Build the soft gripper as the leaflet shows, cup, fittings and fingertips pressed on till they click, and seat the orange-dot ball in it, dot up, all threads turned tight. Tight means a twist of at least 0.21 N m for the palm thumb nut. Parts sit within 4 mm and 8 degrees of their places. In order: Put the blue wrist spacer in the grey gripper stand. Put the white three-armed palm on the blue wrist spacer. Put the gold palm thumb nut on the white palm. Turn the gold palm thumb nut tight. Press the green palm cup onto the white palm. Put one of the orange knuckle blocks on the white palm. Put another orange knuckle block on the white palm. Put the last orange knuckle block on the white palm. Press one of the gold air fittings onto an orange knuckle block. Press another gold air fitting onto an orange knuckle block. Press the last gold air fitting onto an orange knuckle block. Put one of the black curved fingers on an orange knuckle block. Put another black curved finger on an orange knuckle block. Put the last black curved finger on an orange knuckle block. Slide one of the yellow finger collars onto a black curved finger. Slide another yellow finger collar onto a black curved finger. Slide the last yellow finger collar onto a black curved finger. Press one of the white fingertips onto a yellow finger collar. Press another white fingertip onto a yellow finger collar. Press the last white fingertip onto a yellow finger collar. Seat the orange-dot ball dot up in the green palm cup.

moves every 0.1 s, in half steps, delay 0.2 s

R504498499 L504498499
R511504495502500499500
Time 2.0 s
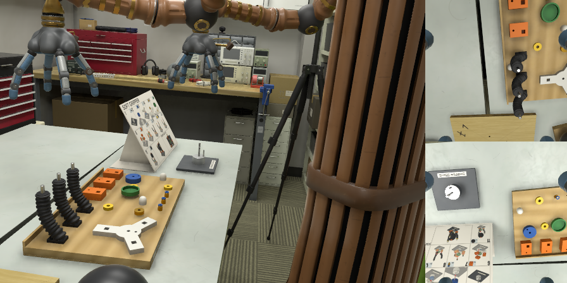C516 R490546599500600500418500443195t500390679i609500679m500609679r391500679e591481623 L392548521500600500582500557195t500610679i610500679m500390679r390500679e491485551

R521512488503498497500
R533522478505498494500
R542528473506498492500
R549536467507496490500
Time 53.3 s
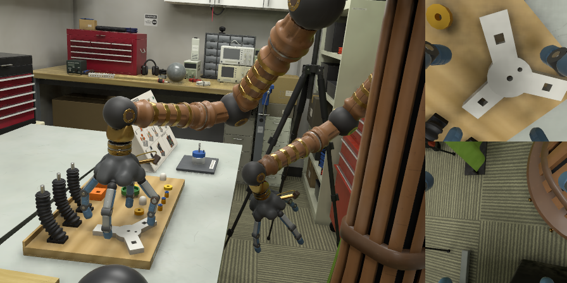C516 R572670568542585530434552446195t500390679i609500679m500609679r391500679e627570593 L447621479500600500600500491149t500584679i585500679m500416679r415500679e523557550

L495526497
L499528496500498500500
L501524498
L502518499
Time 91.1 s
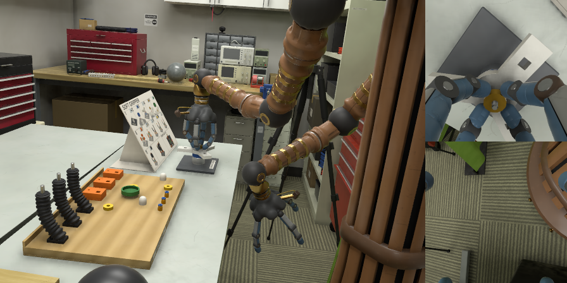C516 R572670568542585530434552446195t500390679i609500679m500609679r391500679e627570593 L494616640500600500401500515027t500521678i523500679m501475679r476499679e557558558

L502494499500396500500t500506501i507500500m499495500
L501498498500396500500t500505501i505500500m500497500r496500501e519474524
L501498498500398500500i502500500
L504498499500398500500r499500500
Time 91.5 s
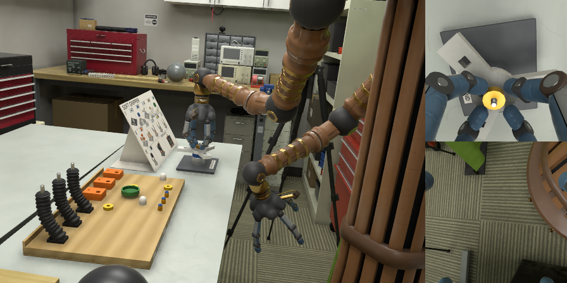C516 R572670568542585530434552446195t500390679i609500679m500609679r391500679e627570592 L494615640500600500414500449036t500527678i528500678m500471678r473500678e562555561

L501498498498400501500t500501500r499500500e515472523
L502496499498402501500
L502496499500402500500
L501498498500402500500e512472521
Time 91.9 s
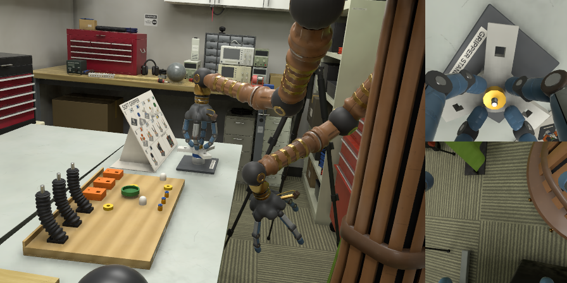C516 R572670568542585530434552446195t500390679i609500679m500609679r391500679e627570592 L494615640500600500485500401040t500529679i530500678m500470678r471500679e567549565

L501498498500402500500
L502496499500402500500
L499496498500402500500e508470521
L501498498498402501500
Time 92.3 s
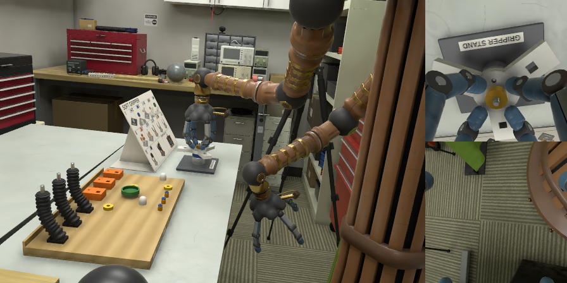C516 R572670568542585530434552446195t500390679i609500679m500609679r391500679e627570592 L494615640500600500549500413040t500530679i530500678m500470678r471500679e571544569

L502498499498402501500
L501498498500402500500e505472517
L501496498500402500500
L501496498500402500500
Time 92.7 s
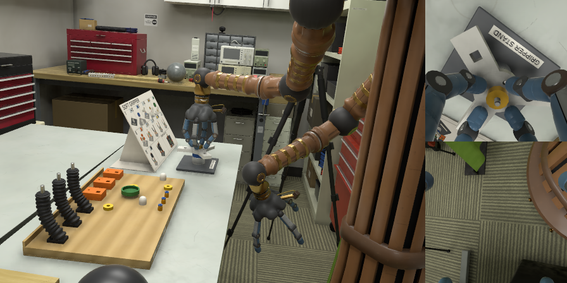C516 R572670568542585530434552446195t500390679i609500679m500609679r391500679e627570592 L494615640500600500596500471040t500530679i530500678m500470678r471500679e574538573

L499498498501402502500e503474516
L502498499500402500500
L502496499500404500500
L501496498498406501500
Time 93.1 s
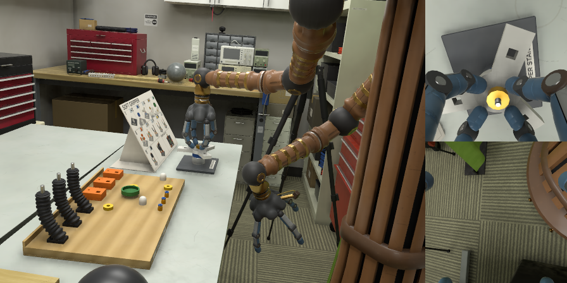C516 R572670568542585530434552446195t500390679i609500679m500609679r391500679e627570593 L494615640500600501584500554040t500530679i530500678m500470678r471500679e576532576

L501498498498406501500e498474513
L500498500501406502500
L501498498501406502500
L501498498500406500500e495478510
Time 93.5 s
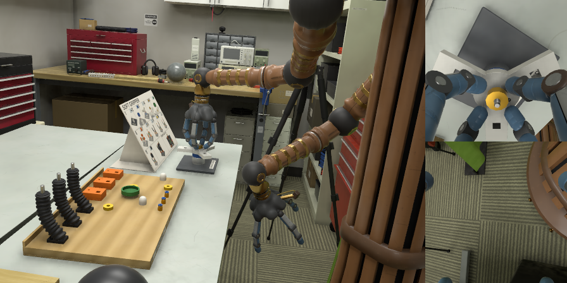C516 R572670568542585530434552446195t500390679i609500679m500609679r391500679e627570593 L494615640500600500526500597040t500530679i530500678m500470678r471500679e577527579

L501500498500406500500
L499500498500406500500e490462517
L499500498500412500500e487434529
L502496499500448500500e490446522
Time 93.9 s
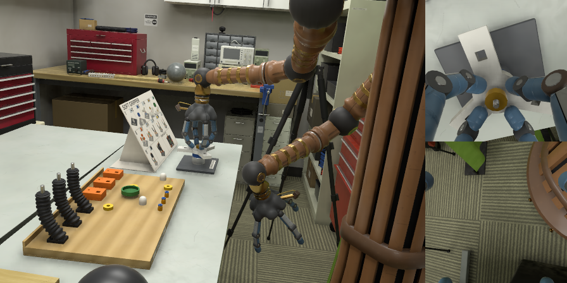C516 R572670568542585530434552446195t500390679i609500679m500609679r391500679e627569592 L494616640500600500455500589040t500530679i530500678m500470678r471500679e578522581

L502496499500484500500
L501498498
hold
hold
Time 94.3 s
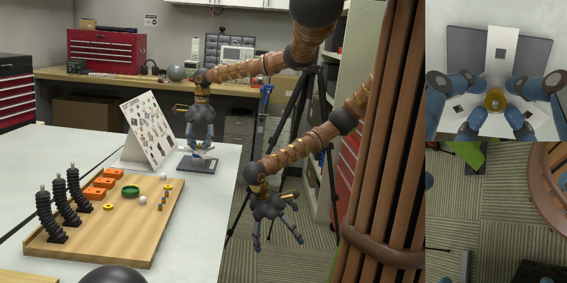C516 R572670568542585530434552446195t500390679i609500679m500609679r391500679e627570592 L494616640500600501428500570040t500530679i530500678m500470678r471500679e577512585

hold
Lt500495500i496500500m500505500r505500500
Lt500490500i490500500m500510500r510500500
Lt500497499i496500499m500504499r504500499
Lt500491495i486500493m500514493r514500493
Lt500485491i478500487m500524486r524500486
Lt500481490i473500483m500529482r529500482
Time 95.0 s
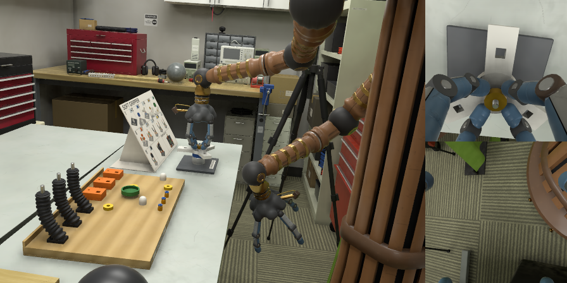C516 R572670568542585530434552446195t500390679i609500679m500609679r391500679e627570592 L494616640500600500429500570028t500523679i524500678m500475679r476500679e577512585

L499496498501524502500t500488494i481499490m499521488r521499488e494526493
L498496499501566502500t500490495i483499491m499520489r519499489e496576472
L499496498500592500500t500489494i482500490m500522488r521498488e491590463
L499496498500598500500t500487492i479502487m502525485r524497485
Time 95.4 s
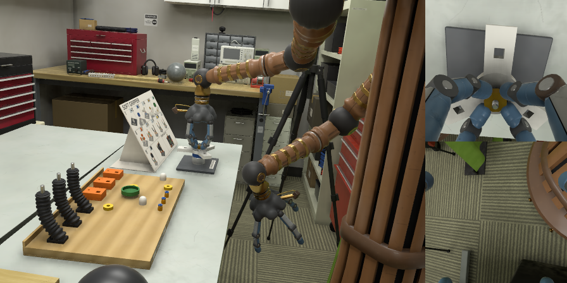C516 R572670568542585530434552446195t500390679i609500679m500609679r391500679e627570593 L494616640500600500430500572024t500520677i521501676m501477677r478501677e577515584

L499496498500598500500t500484490i475502484m502528482r529496482
L499496498500596500500
L499496496502596499500
L499496496502596499500i476503485m503528483e487520491
